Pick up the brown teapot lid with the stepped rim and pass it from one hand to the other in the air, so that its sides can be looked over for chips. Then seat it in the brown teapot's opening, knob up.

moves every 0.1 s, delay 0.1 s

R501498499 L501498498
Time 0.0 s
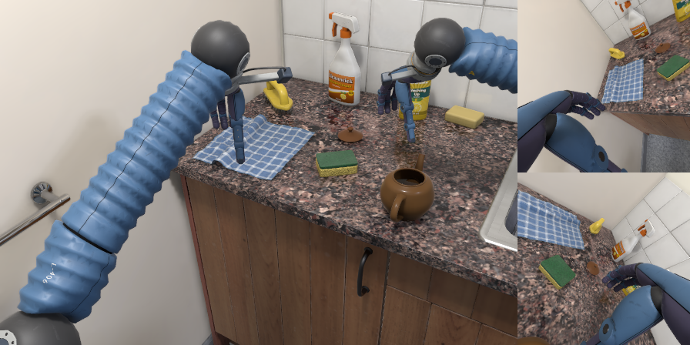C534 R567633488500600500480500598116t515473639i523611642m506611642r489611637e687618433 L481615451500600500520500402116t515527639i523389642m506389642r490388637e421626343

E490502
E465508
E435514
E413518
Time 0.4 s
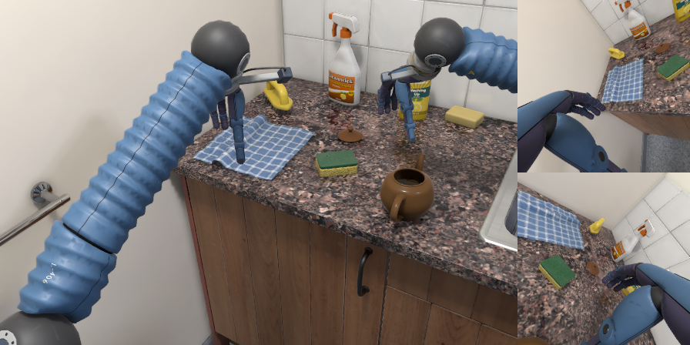C534 R567633488500600500480500598116t515473639i523611642m506611642r489611637e687618433 L481615451500600500520500402116t515527639i523389642m506389642r490388637e421626343

L501498499 E412519
E432515
hold
hold
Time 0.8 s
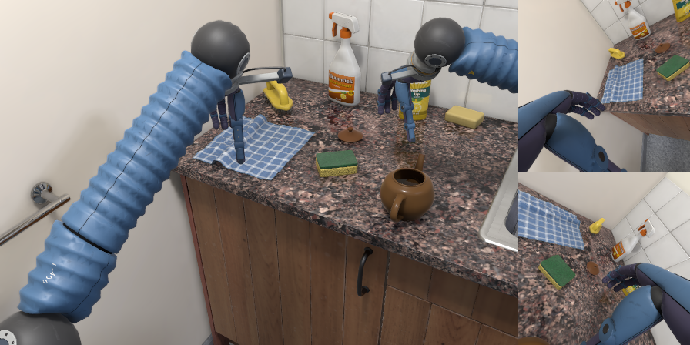C534 R567633488500600500480500598116t515473639i523611642m506611642r489611637e687618433 L481615451500600500520500402116t515527639i523389642m506389642r490388637e421626343

hold
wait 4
Lm500501500
Li498500500m499515500r500510501
Li495500500m498550484r499546493
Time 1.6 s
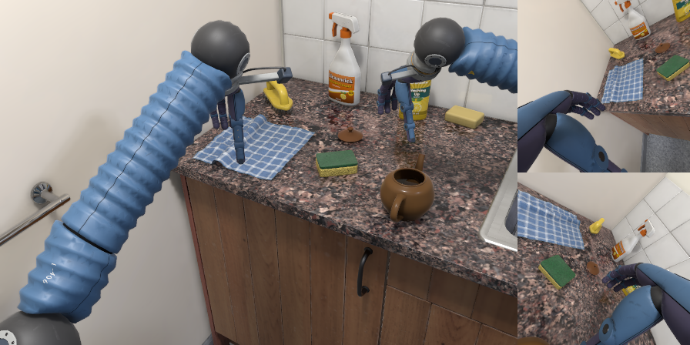C534 R567633488500600500480500598116t515473639i523611642m506611642r489611637e687618433 L481615451500600500520500402116t515527639i523389642m506389642r490388637e421626343

Li493500500m500570453r500570467
Lm502551448r502561441
Li497500500m502520465r502529449
Lr502507474
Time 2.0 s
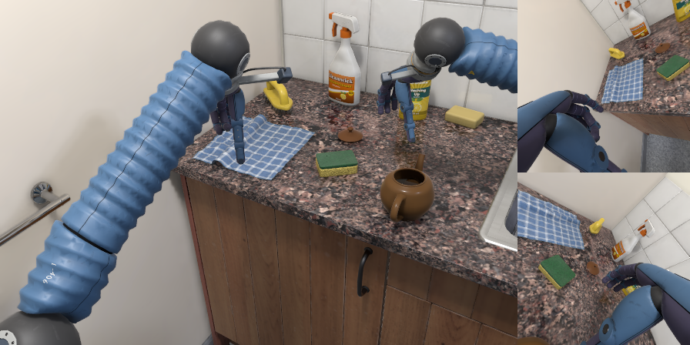C534 R567633488500600500480500598116t515473639i523611642m506611642r489611637e687618433 L481615451500600500520500402087t515527639i516389642m506461598r490462601e421626343

Lm500501492r501501492
Lm500501494r500500494
Rm500499500
Ri497500500m499482499r500490501
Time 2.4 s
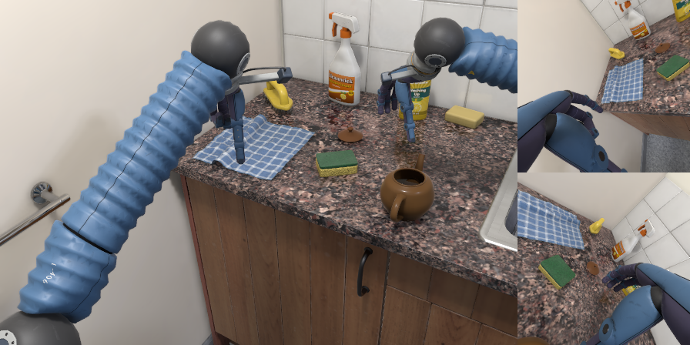C534 R567633488500600500480500598116t515473639i523611642m506611642r489611637e687618433 L481615451500600500520500402085t515527639i515389642m506465582r491469573e421626343

Ri495500500m498446483r499454493
Ri493500500m500433457r500431467
Rm502451444r502439441
Rm502481466r502471449
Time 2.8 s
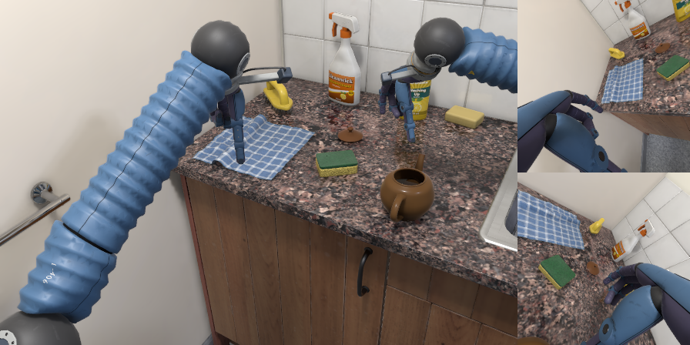C534 R567633488500600500480500598094t515473639i518611642m504554621r489560626e687618433 L481615451500600500520500402085t515527639i515389642m506466581r491469571e421626343

Rm501496488r502493475
Rm500499493r501499492
Rr500500494
R500499502t500504501i500496500 L502498502500501499500t500497501i500504500
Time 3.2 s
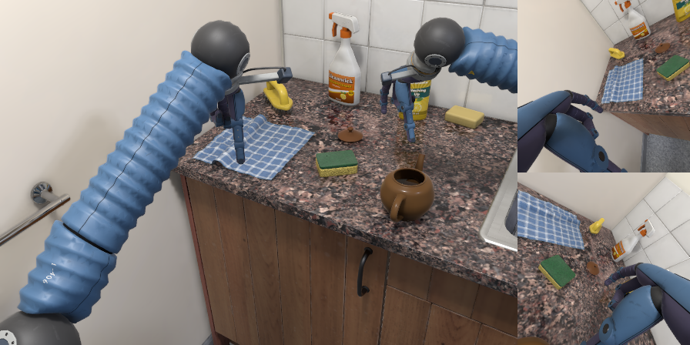C534 R567633488500600500480500598085t515473639i515611642m506535585r491531576e687618433 L481615451500600500520500402085t515527639i515389642m506466581r491469571e421626343

R498501508501500501500t500507502i500493500 L503499506500502496500t500494502i500507500
R495505519502501501500t500510502i500491500 L505501514499505493500t500491502i500509500
R491508530504501501500t500510502i500490500 L507504521498507489500t500489502i500510500
R488509538505501501500t500509503i500490500 L509505527498509486500t500490503i500510500
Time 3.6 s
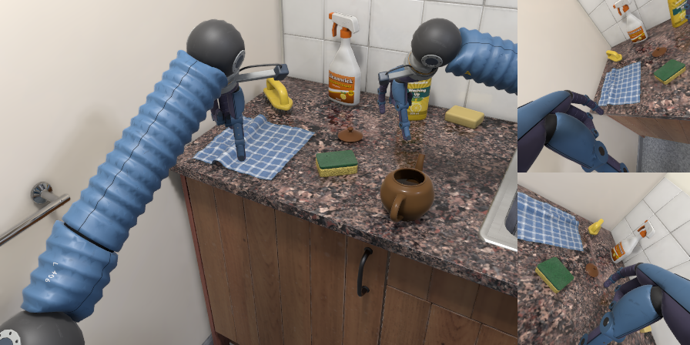C534 R566635493500600501480499598074t515479640i515603642m506534580r491531571e685619433 L482616454506600499516498401075t515522640i515396642m506466581r491469571e422627345

R487510541505501501500t500510501i500490500 L509506528499509485500t500490501i500510500
R487510541505502501500t500511500i500490500 L510504528499509485500t500489500i500510500
R487510541506502501500t500510498i500490500 L510505528498510485500t500490498i500511500
R487511542506502502500i500489500 L510505529499510485500i500511500
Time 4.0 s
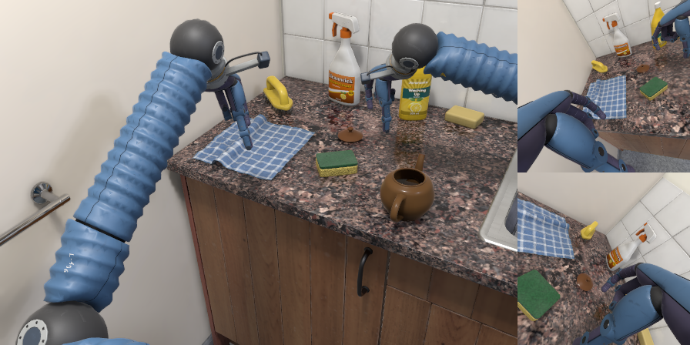C534 R561640511499600507482493598052t515494644i515590642m506534580r491531571e676620435 L487619466526596493502492400053t515506644i515410642m506466581r491469571e427633353

R487512541507502502500i500489500 L510507530499509485500i500510500
R487515540507501502500t500505499i500489500e470513502 L510506530498509485500t500494499i500510500
R487517538t500506501i500495500 L511506529498510485500t500494501i500505500
R490521532502501501500t500508501i500495500 L511506529499509485500t499492501i500505500e525510530
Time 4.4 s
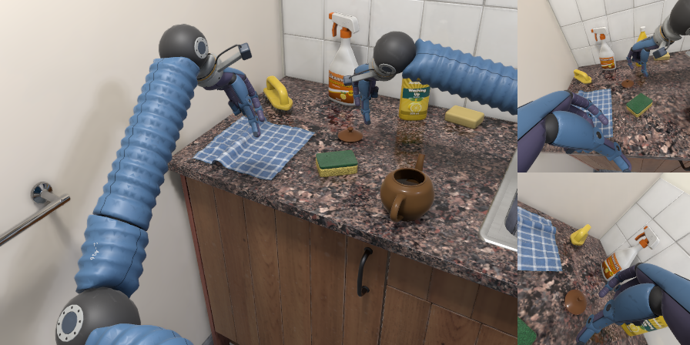C534 R555646530498599515485484598040t515500643i515575642m506534580r491531571e666623436 L492622478545588484485490402040t516500643i515424642m506466581r491469571e435638364

R493522523t500510501 L511507529499509485500t499490501i500504500e527508530
R496519514t500502500r500500499 L511506529498509485500t499498500e531506532
R498512508t499503501i500495499m500500497r500501497 L511506529498509485500t499497501i500505499m500501497r500499497
R500507504t499503500i500499500m500499501r501500500 L511507529498510485500t499497500i500501500m500501500r500499500
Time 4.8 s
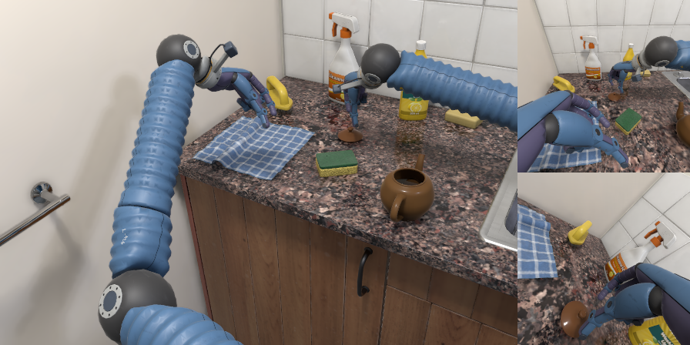C534 R552655541497599516486483598029t516508644i515570642m506535580r491531571e657626436 L498625491561574473468491406030t515492644i515430642m506465580r491469571e447641375

R501502501501500500500t499502500i500499500m500499501r500500501 L511507529499510485500t500495500i500499500r500500501
Rt499504500i500498499m501499499r500500499 L511506527499508486500
Rt499502500i499501500m500499501r500500501 L510505523499507488500i500502500
Ri499500500m500499501r500500501 L508504517499506492500t499498500i500504499m501501497r500500497
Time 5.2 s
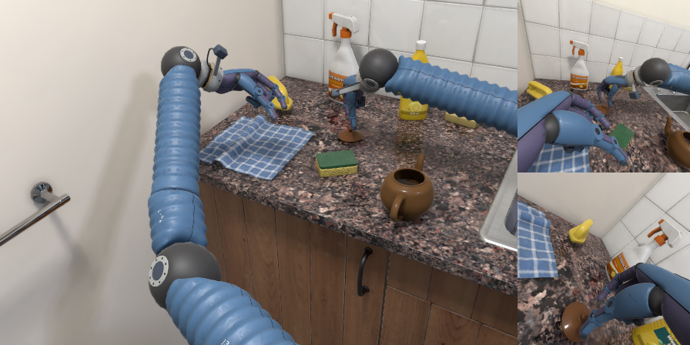C534 R551658542497598517486482597027t516509644i515568642m506535579r491532570e656627436 L503627503571558461454497411027t516489644i515430642m506465580r491469570e463640389

Rt499504501i500498500m500499498r500500499 L506501510499504495500i500501500m500501500r501500500
Rt499503500i500502500m500499501r500499500 L504500504500502497500i500497501m500501501r500500501
Rt499502500r500500501 Li500497501
Rr500500501 L501498499
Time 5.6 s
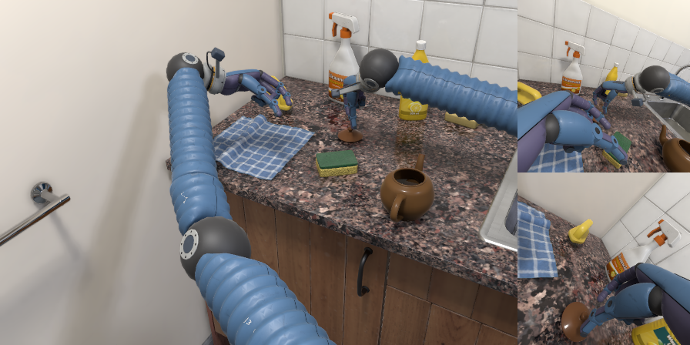C534 R551658542497598517486482597024t516512645i515567642m506535579r491531569e656627436 L505629508574550455448500415025t516488644i515432642m506465580r492469570e474635396

R501498499
hold
L502498498
hold
R502496498 L502498498
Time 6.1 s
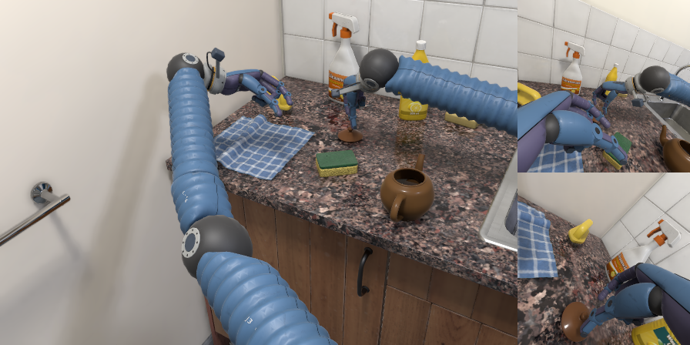C534 R551658542497598517486482597026t516511644i515570642m506535580r491531570e656627436 L505629508574550455448500415026t516488644i515430642m506465580r491469571e474635396

hold
hold
hold
R501504500
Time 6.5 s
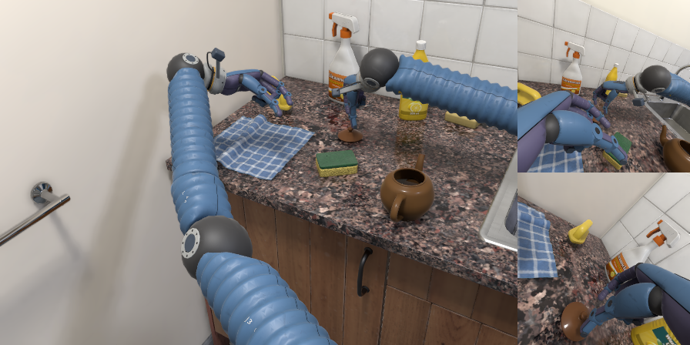C534 R552657542497598517486482597026t516511644i515570642m506535580r491531570e657627436 L505629508574550455448500415026t516488644i515430642m506465580r491469571e474635396

R501510500
R501514501
R501515501
R501513501
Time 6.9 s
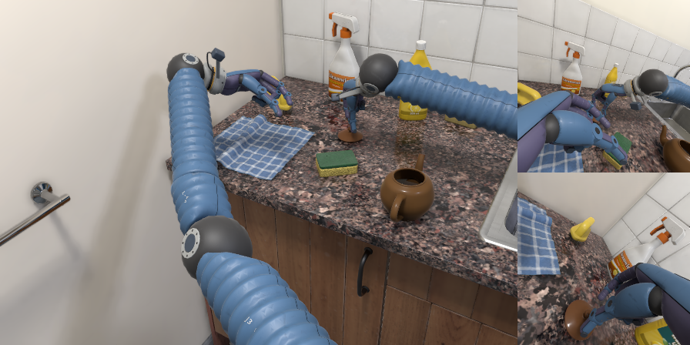C534 R551661542497598517486482597026t516511644i515570642m506535580r491531570e656629436 L505629508574550455448500415026t516488644i515430642m506465580r491469571e474635396

R501509500
R501504499
R501500499
hold
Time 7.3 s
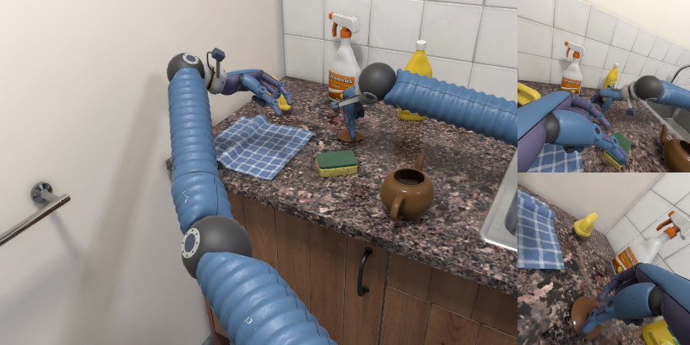C534 R551666543497598517486482597026t516511644i515570642m506535580r491531570e656631436 L505629508574550455448500415026t516488644i515430642m506465580r491469571e474635396

Ri500499500
Rt499505500i500496500
hold
Rt499505500i500496500
Rt499505500i500496500
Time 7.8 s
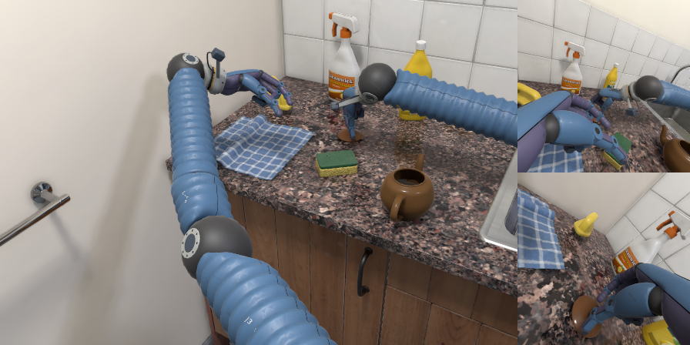C534 R551666543497598517486482597021t516514644i515567642m506535580r491531570e656631436 L505629508574550455448500415026t516488644i515430642m506465580r491469571e474635396

Rt499505500i500496500
Rt499505500i500496500
Rt499505500i500496500
Rt499505500i500496500
Rt499505500i500495500
Rt499505500i500495500
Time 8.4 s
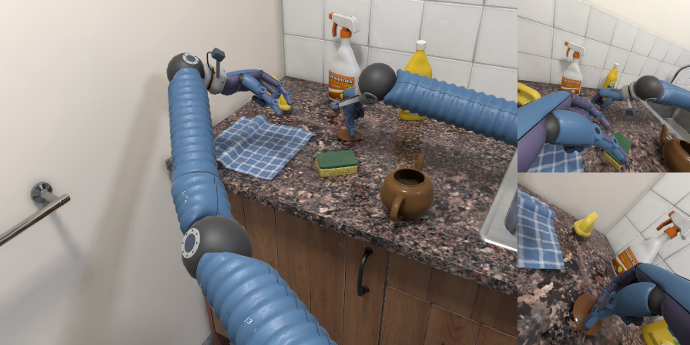C534 R551666543497598517486482597012t516520645i515561642m506535580r491531570e656631436 L505629508574550455448500415026t516488644i515430642m506465580r491469571e474635396

Rt499505500i500499500
Ri500501500
Rt499505500
hold
Rt499505500
hold
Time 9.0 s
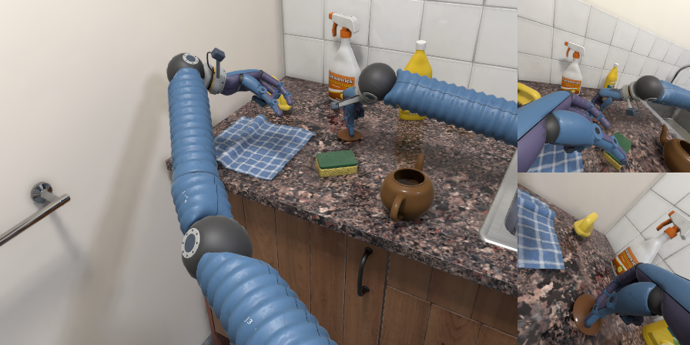C534 R551666543497598517486482597008t516525645i515561643m506535580r491531570e656631436 L505629508574550455448500415026t516488644i515430642m506465580r491469571e474635396

hold
Rt499504499
hold
Rt499505499
Rt499505499
Rt499505499
Rt499505499
Rt499505499
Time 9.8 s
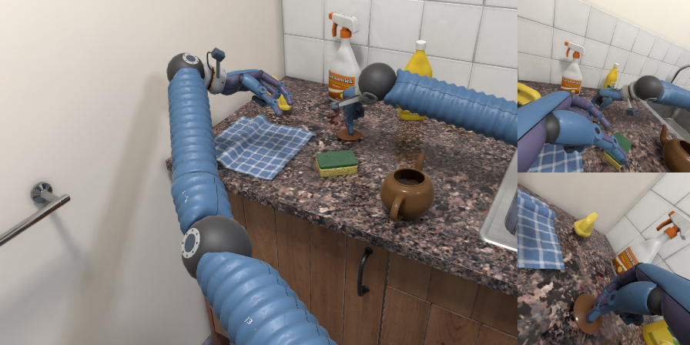C534 R551666543497598517486482597003t516531644i515562643m506535581r491531570e656631436 L505629508574550455448500415026t516488644i515430642m506465580r491469571e474635396

Rt499505499
Rt498501500i500495499
Rt499504500i501491497m501499498r500500499
Rt499509500i501487496m501500496r500500496
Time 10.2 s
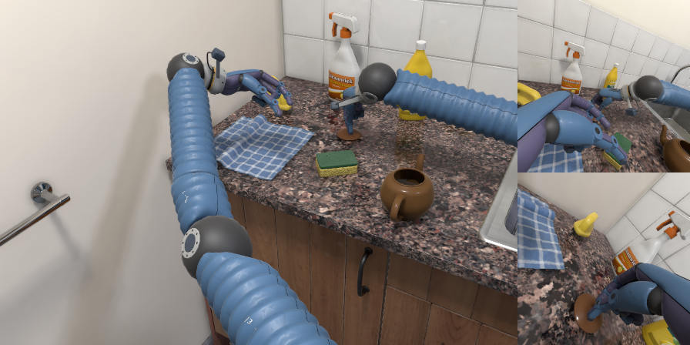C534 R551666543497598517486482597001t516533644i515563643m506535581r491531570e656631436 L505629508574550455448500415026t516488644i515430642m506465580r491469571e474635396

Rt499513499i501488496
Rt500513499m500500496r500500496
Rm500500496r500501496
Rm500500496
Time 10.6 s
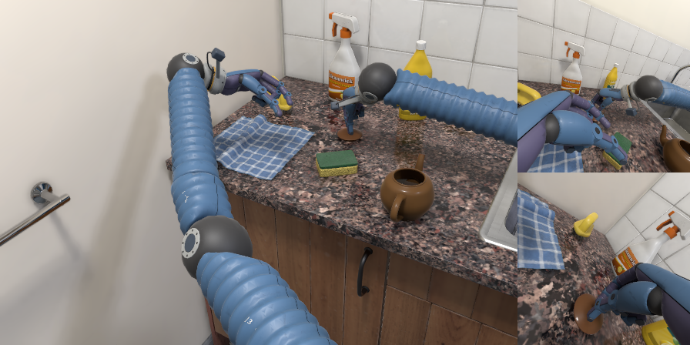C534 R551666543497598517486482597000t516533644i515560643m507535579r491531566e656631436 L505629508574550455448500415026t516488644i515430642m506465580r491469571e474635396

Rm500500496r500501497
Rt499511499r500501497
R501497499
R501490497m500500496r500501497
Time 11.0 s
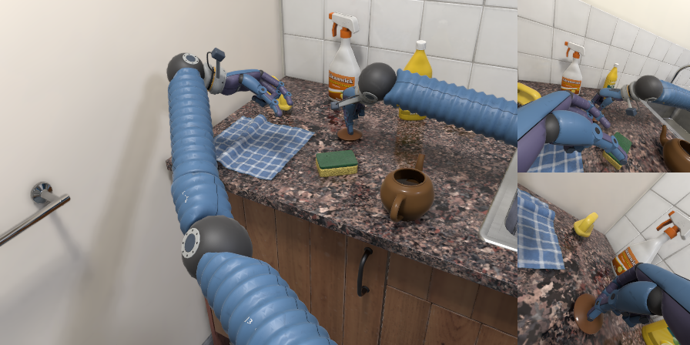C534 R551666543497598517486482597000t516533644i515561643m506535577r491533562e656631436 L505629508574550455448500415026t516488644i515430642m506465580r491469571e474635396

R500480495
R499465492t500511499r500502498
R497455487
R494453479500499500500e494484500
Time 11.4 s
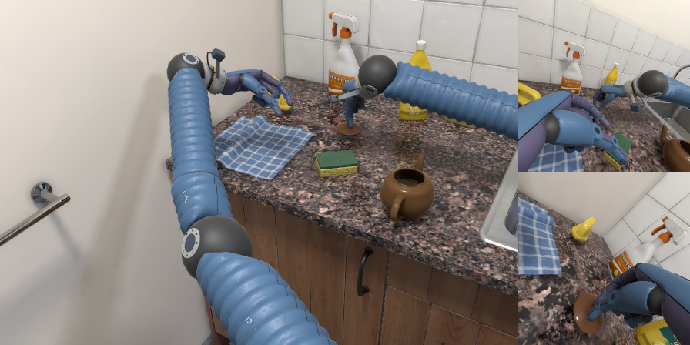C534 R551659541497598517486482597000t516533644i515561643m506536576r491534559e656627436 L505629509574550455448500415026t516488644i515430642m506465580r491469571e474635396

R491459470499498500500
R488470463499492500500m501500496
R486479458500486500500 L503498498
R485485454500484500500 L507498495
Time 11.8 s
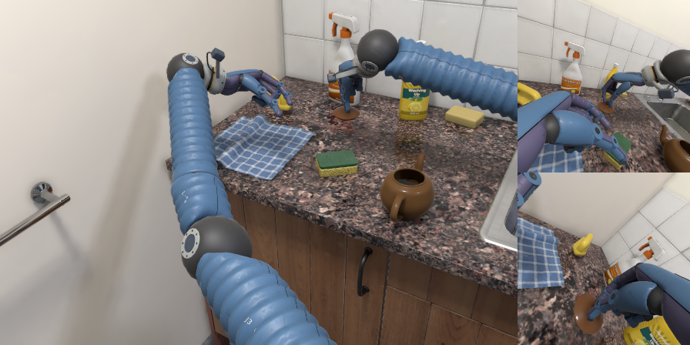C534 R546642530497598517480483597000t516534644i515561643m506536576r491535558e658621436 L505629508574550455448500415026t516488644i515430642m506465580r491469571e474635396

R484488451499485500500 L512498492
R483489450499486500500 L519499487
R483489451500487501500e502507500 L525500483
R485490457499488501500 L525499483499500499500
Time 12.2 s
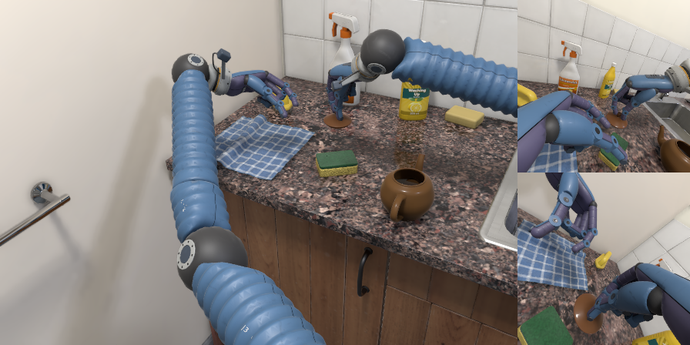C534 R538637510493598516460482590000t517534644i515561643m507536575r491535558e663620436 L510629505574551455448500415026t516488644i515430642m506465580r491469571e471641393

R489492465499490500500 L522498485e495515494
R493494475499493500500 L517499490
R496496483500496500500 L510499493
R498496492500498500500 L506498496
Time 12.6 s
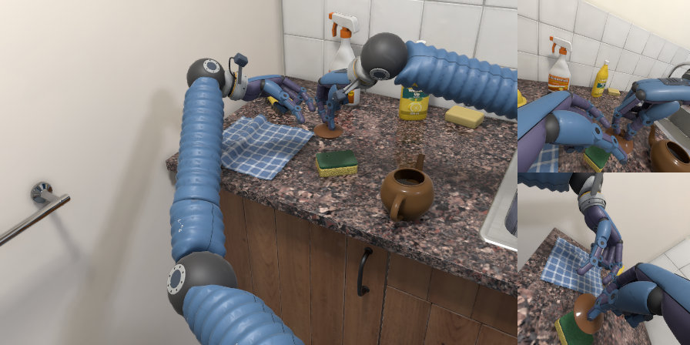C534 R531635495491598515447483583000t517534644i515561643m507536575r491535558e664621436 L518629499574550455448500415026t516488644i515430642m506465580r491469571e467649389

hold
R501498499
hold
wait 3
L503496498
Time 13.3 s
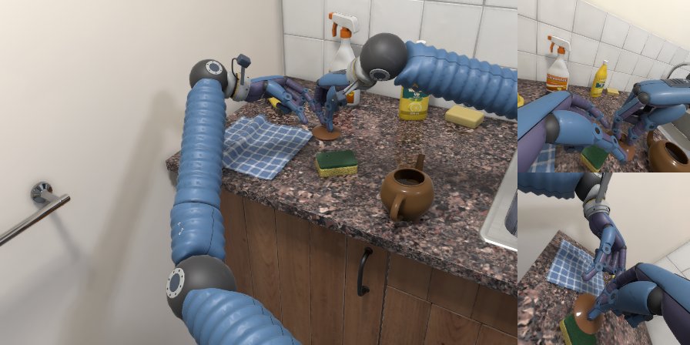C534 R530634493491598515445483582000t517534644i515561643m507536575r491535558e664620436 L519629498574550455448500415026t516488644i515430642m506465580r491469571e466650389

hold
Rt498511499m500500496
hold
hold
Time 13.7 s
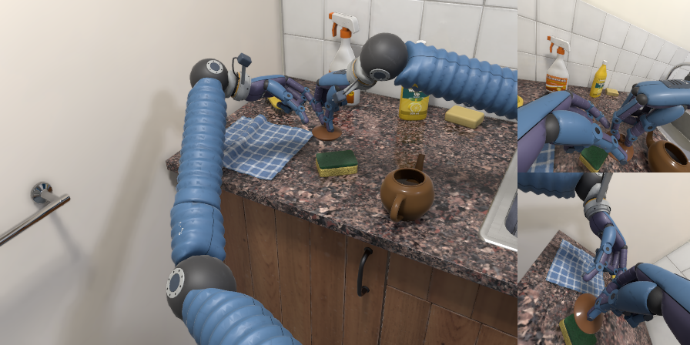C534 R530634493491598514445483582000t516534644i515561643m506535575r491535558e664620436 L520629498574550455448500415026t516488644i515430642m506465580r491469571e466650389

L506502498
L511505496
L514507495
L513507495501500501500
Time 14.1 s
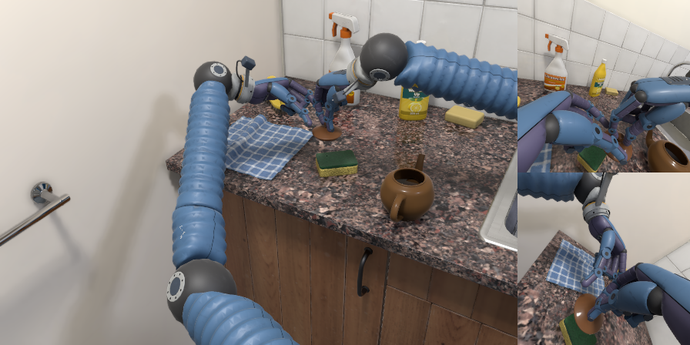C534 R530634493491598514445483582000t516534644i515561643m506535575r491535558e664620436 L522631497574550455448500415026t516488644i515430642m506465580r491469571e466652388

L511506495
L510503495
L509503495
L508503496
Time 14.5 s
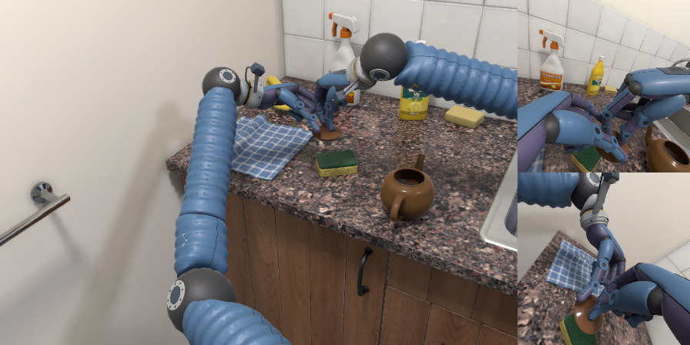C534 R530634493491598515445483582000t516534644i515561643m506535575r491535558e664620436 L526634495574551455448500415026t516488644i515430642m506465580r491469571e466656387

L505501497
hold
hold
Lt499498500i500502500
Lt499495500i500506500
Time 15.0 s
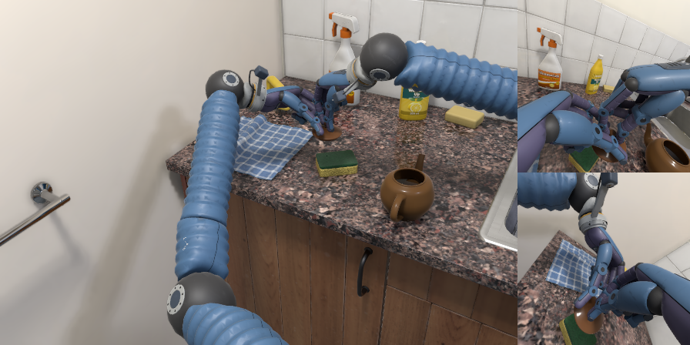C534 R530634493491598515445483582000t516534644i515561643m506535575r491535558e664620436 L528635495574550455448500415026t516488644i515430642m506465580r491469571e466657386

hold
Lt499495500i500506500
Lt499495500i500506500
Lt499495500i500506500
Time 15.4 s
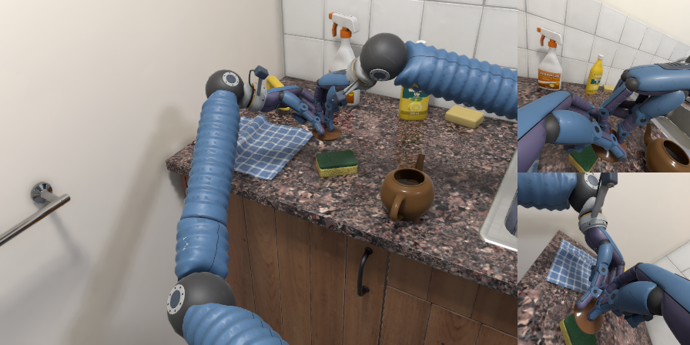C534 R530634493491598514445483582000t516534644i515561643m506535575r491535558e664620436 L528635495574550455448500415018t516484644i515437643m506464580r491469571e466657386

Lt499495500i500503500
Lt499495500i500501499
Lt499495500
Lt499495500
L501498499t499495500
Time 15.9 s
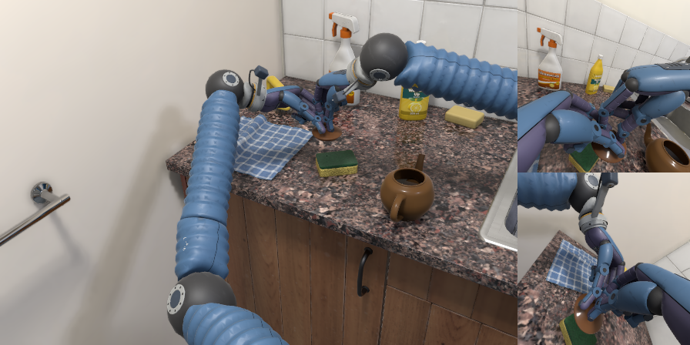C534 R530634493491598514445483582000t516534644i515561643m506535575r491535558e664620436 L528635495574550455448500415013t516479645i515439642m506464580r491469571e466657386

hold
Lt499496500
Lt499496500i500501500
hold
Lt499496500
hold
Lt499497499
Lm500501501
Lt499497499
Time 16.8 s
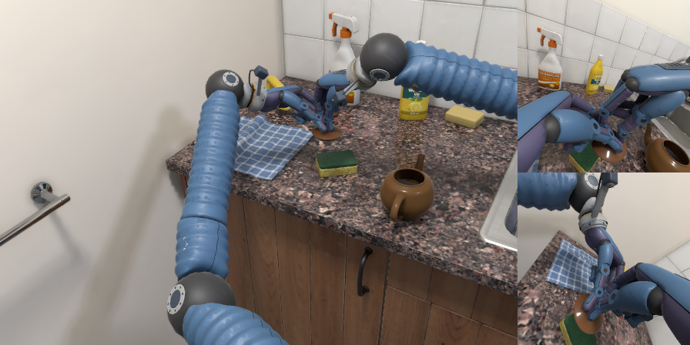C534 R530634493491598514445483582000t516534644i515561643m506535575r491535558e664620436 L527635495574550455448500415006t516473644i515439643m506464580r491469571e466657386

Lt499495499
Lt499499499
Lt499497499i500506498m500501499r500500499
Lt499495499i501509497m500500497r500500496
Lt499495499i501509497
Lt499493499i501510497m500500497r500500496
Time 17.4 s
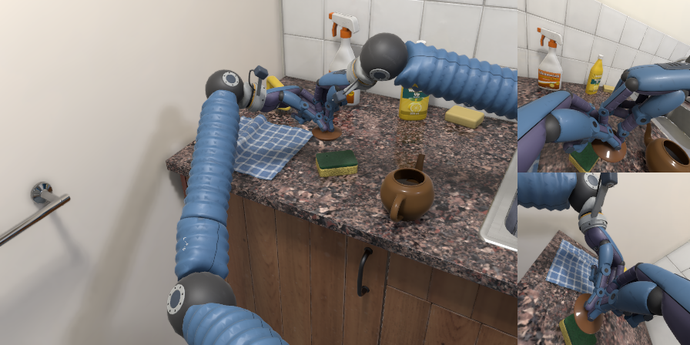C534 R530634493491598514445483582000t516534644i515561643m506535575r491535558e664620436 L527635495574550455448500415002t516469644i515440642m506464580r491468569e466657386

Lm500500497r500499496
Lt500492499i501511496m500500496
Rt500511499i501489497 Lt500491500r500499497
Li501512497m501500496r500499497
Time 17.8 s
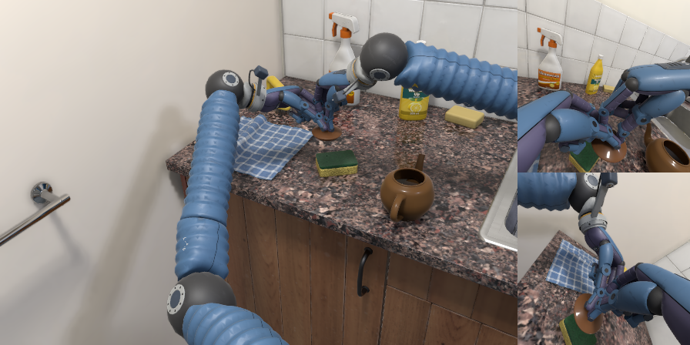C534 R530634493491598514445483582000t516534644i515561643m506535575r491535558e664620436 L527635495574550455448500415001t516468644i515440642m506463578r491468564e466657386

Lr500499497
Rt500508499i501492497 Li501512496m500500496r500499497
Rt500503500i500497499m500500499 Lt499491499m500500496r500499497
Rt500500501i500501500m500499500 Lr500498498
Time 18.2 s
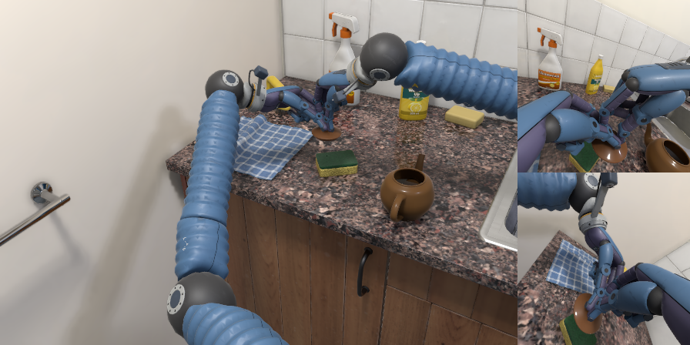C534 R530634493491598514445483582000t516533644i514561643m506536575r491535558e664620436 L527635495574550455448500415000t516467644i515441642m506463576r491466560e466657386

Rt500499500m500499500 Lm501500496
Ri500501500m500500499
Rt499499500i500501500
Rt499498500i500503500
